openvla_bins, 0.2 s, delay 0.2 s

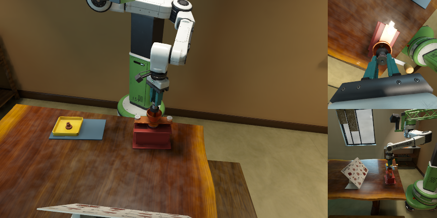R -37 -36 947, -11 79 61, -63 -53 57, 27. Base. Camera 800, 11 -78 -61

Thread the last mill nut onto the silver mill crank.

128 129 128 124 160 153 60 128 128 128
